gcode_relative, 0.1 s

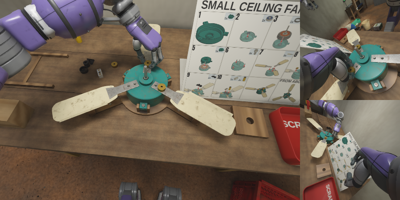R 365 -416 323, 0 -1 -100, 74 67 0, 16, tips 17 25 106, 17 69 108, 6 44 74, -10 40 66. L 512 50 94, 0 0 -100, 36 93 0, 17, tips 15 -32 124, 24 -64 125, 6 -64 125, -10 -42 58. Base. Head 6 61. Camera 160 6 468, 48 5 -88, 10 -100 0

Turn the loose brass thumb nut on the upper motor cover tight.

T1 G91 G1 X0.0 Y0.0 Z0.0 A0.0 B0.0 C0.0 S16.1
T2 G91 G1 X0.1 Y-0.3 Z0.9 A-0.4 B0.2 C-0.4 S3.0
T2 M100 (thumb) -1.1 8.2 2.0
T2 M100 (index) 0.0 -4.8 1.0
T2 M100 (middle) 0.0 -4.9 1.0
T2 M100 (ring) 0.0 1.2 1.5
